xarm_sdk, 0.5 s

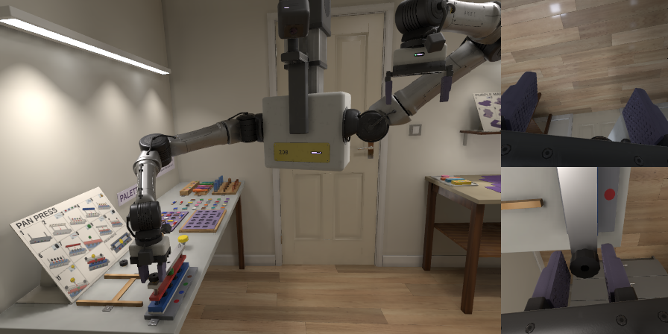R 571 -281 905, 0 0 -100, -47 88 0, 37. L 342 336 1348, 0 0 -100, 0 -100 0, 94. Base. Camera 1069 288 1333, -88 -44 -19, -44 90 -5
right.set_servo_cartesian([571.0, -281.5, 905.0, 180.0, -0.1, -152.2])
right.set_gripper_position(332)
left.set_servo_cartesian([341.7, 336.1, 1347.6, -180.0, 0.0, 0.1])
left.set_gripper_position(850)
base.move(0.0, 0.0, 0.0)

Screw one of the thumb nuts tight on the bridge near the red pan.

right.set_servo_cartesian([570.7, -281.5, 904.3, 180.0, -0.1, -149.2])
right.set_gripper_position(187)
left.set_servo_cartesian([341.7, 336.2, 1347.5, -180.0, 0.0, 0.1])
